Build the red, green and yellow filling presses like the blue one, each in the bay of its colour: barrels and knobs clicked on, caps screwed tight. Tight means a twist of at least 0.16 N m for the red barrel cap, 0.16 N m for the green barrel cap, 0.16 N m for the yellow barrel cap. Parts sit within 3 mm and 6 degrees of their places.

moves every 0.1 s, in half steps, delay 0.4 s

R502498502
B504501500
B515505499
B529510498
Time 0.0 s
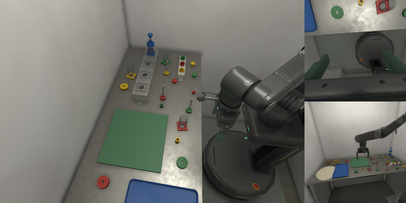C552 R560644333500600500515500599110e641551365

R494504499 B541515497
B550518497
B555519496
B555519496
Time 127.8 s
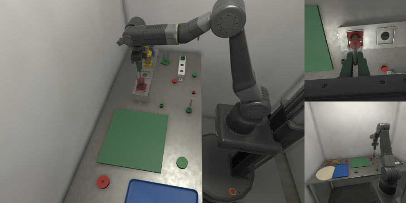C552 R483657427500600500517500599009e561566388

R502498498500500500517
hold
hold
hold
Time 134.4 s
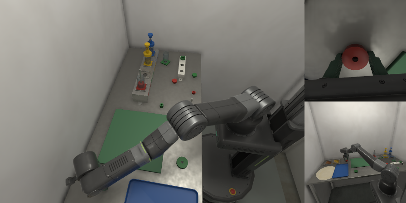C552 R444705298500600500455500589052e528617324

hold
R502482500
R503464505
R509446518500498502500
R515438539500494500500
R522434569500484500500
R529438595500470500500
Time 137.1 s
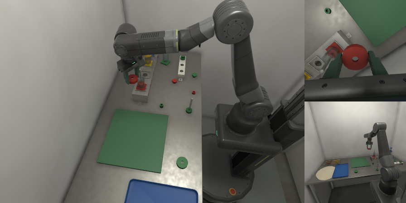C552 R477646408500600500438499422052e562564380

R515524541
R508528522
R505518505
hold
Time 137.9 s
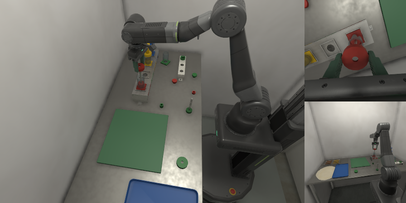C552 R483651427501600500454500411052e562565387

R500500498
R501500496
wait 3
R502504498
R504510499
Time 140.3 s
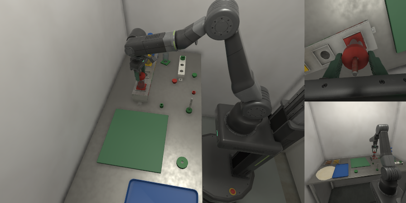C552 R483666426500600501454500411052e558568388

R503504496500554500500
R505504497500552500500
R506504499500552500500
R506504501500554500500
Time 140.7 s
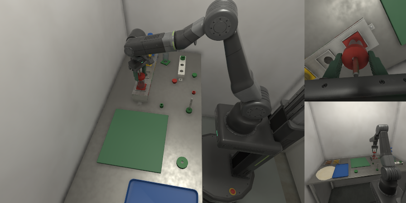C552 R483667426500600500430500429052e557568388

R504504501500554498500
R502504500500552498500
R502502500500552500500
R502502498500550500500
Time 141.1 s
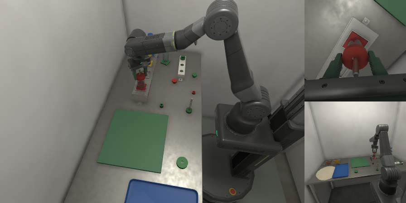C552 R483667426500600500408500461052e558568388

R502500498500532498500
R502500498500512498511
hold
R504498499
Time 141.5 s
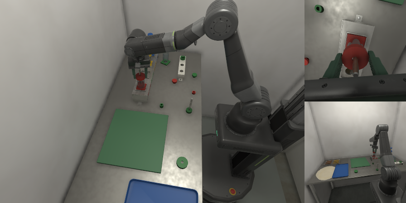C552 R483667426500600500400500503052e557568388

hold
R502498498500496500500
R502498500500474500500
R502498500500448500500
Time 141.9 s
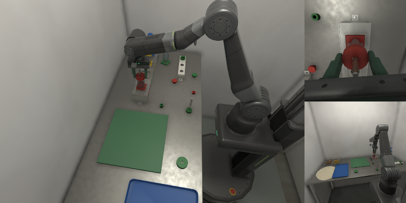C552 R483667426500600500400500508058e557568388

R502498500500426500500
R502498498500412500500
R502498498500408500500
R502498498500408500500
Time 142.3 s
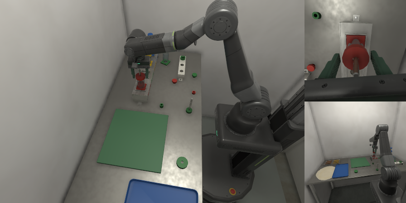C552 R483667427500600500400500495063e557568388

R502498498500418500500
R500500498500436500460
R500500500500464500460
R502498500500488500460
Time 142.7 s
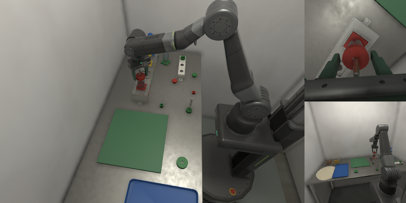C552 R483667426500600500424501435063e557568388

R502498498500498500460
R502498498500500500490
R502498498500500500490
R502498498500500500490
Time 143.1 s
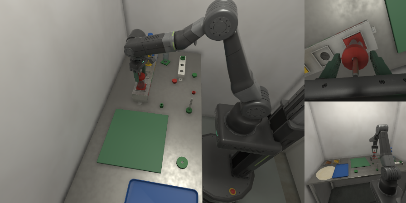C552 R483667426500600500454501411052e557568388

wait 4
R502500498500530500505
R502502498500562500500
R502502498500586500500
R502502498500602500500
R502502498500610500500
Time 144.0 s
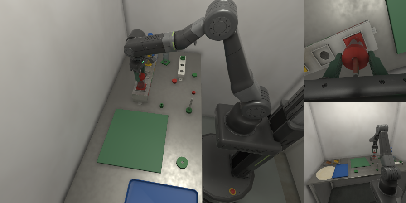C552 R483667426500600500441501419052e557568388

R502502498500610500500
R502502498500610500500
R502502498500610500500
R504502499500610500500
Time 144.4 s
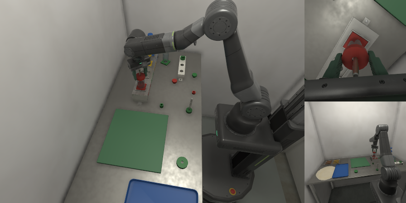C552 R483667426500600500404501471053e557568388

R504502499500610500500
R504500499500612500500
R504500499500612500500
R504500499500610500500
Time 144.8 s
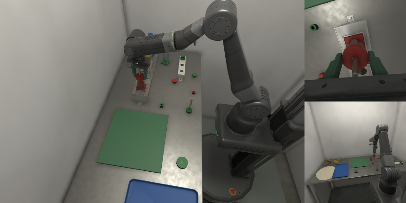C552 R483668426500600500413500550053e557568388

R504500499500610500500
R504500499500610500500
R504500499500610498500
R504500499500610498500
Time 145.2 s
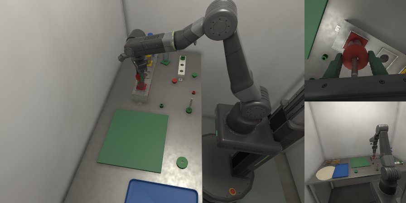C552 R483668427500600500478500598053e557568388

R505500497500610500500
R505500497500612500500
R505500497500612500500
R503500496500610500500
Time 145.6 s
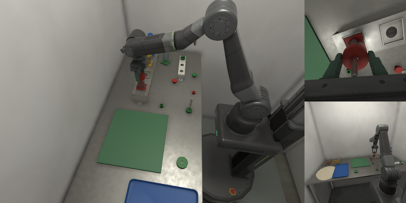C552 R483668427500600500557500582053e557568389

R503498496500610500500
R503498496500610500500
R503498496500610500500
R502498498498610500500
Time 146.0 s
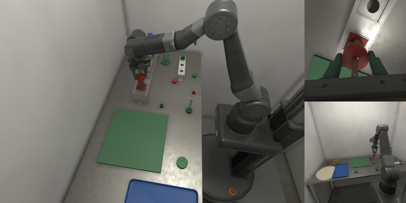C552 R483668427500600500599500514053e557568388

R502498498498610500500
R502498498500610500500
R503498496500608500500
R503498496498594500500
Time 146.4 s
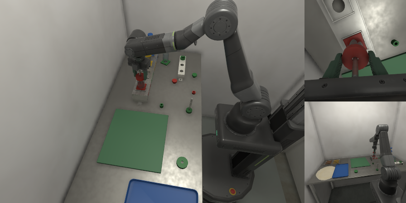C552 R483668427500600500571500429053e557568388

R502498498500574500511
R502498498500544500500
hold
hold
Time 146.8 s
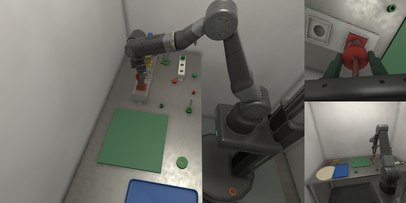C552 R483668427500600500511500401053e557568388

hold
hold
R502498498500496500500
R502498498500470500500
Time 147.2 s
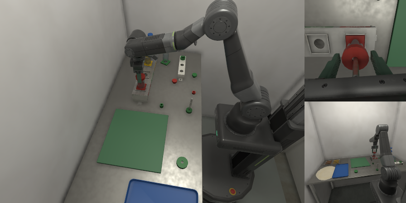C552 R483668426500600500492500400064e557568388

R502498498500440500500
R502500498500416500500
R500500500500400500500
R500498500500392500500
R502498498500390500500
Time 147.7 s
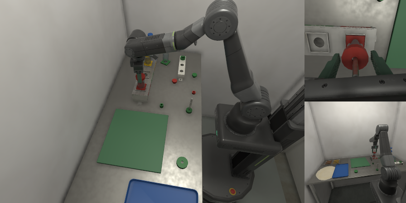C552 R483668426500600500507500400064e557568388

R502498498500390500500
R502498498500390500500
R502498500500390500500
R502498500500390500500
